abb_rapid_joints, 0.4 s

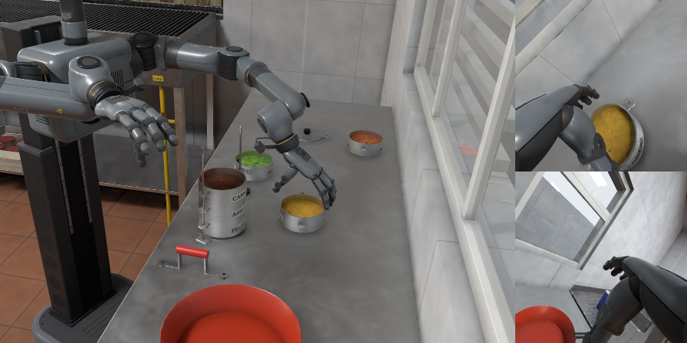R joints 105 101 -101 122 31 -55 95, 648 -346 358, 58 -12 -80, 74 -33 59, 96, tips 17 -27 115, 31 120 115, 6 121 116, -19 121 112. L joints 80 41 -73 59 -116 62 -132, 731 102 77, -3 0 -100, -99 -13 3, 96, tips 17 26 116, 31 -119 115, 6 -121 117, -19 -121 113. Torso joints 671. Base. Camera 1217 -935 764, -45 75 -47, 85 53 3
T_ROB_R: MoveAbsJ [104.5,100.5,-100.6,122.2,31.5,-55.1,94.7], vmax, fine, tool0;
T_ROB_R: g_MoveTo 96.0;
T_ROB_R: Set_thumb [16.8,-27.4,115.1];
T_ROB_R: Set_index [30.7,120.2,114.8];
T_ROB_R: Set_middle [5.6,121.2,115.5];
T_ROB_R: Set_ring [-19.5,121.4,112.0];
T_ROB_L: MoveAbsJ [80.0,40.8,-72.7,59.2,-116.0,61.7,-131.8], vmax, fine, tool0;
T_ROB_L: g_MoveTo 96.0;
T_ROB_L: Set_thumb [16.5,25.9,115.6];
T_ROB_L: Set_index [30.6,-119.3,115.1];
T_ROB_L: Set_middle [5.6,-120.7,116.6];
T_ROB_L: Set_ring [-19.4,-120.7,113.0];
Set_torso [671.3];
Set_base [0.0,0.0,0.0];

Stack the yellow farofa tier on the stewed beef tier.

T_ROB_R: Set_thumb [17.3,-27.5,114.3];
T_ROB_R: Set_index [31.0,120.5,114.2];
T_ROB_R: Set_middle [5.6,121.4,115.7];
T_ROB_R: Set_ring [-19.8,121.4,112.0];
T_ROB_L: MoveAbsJ [78.5,40.0,-73.2,58.6,-116.7,59.8,-131.1], vmax, fine, tool0;
T_ROB_L: Set_thumb [16.6,26.5,115.3];
T_ROB_L: Set_index [30.1,-119.0,115.4];
T_ROB_L: Set_middle [5.6,-120.9,116.6];
T_ROB_L: Set_ring [-19.5,-121.3,112.5];
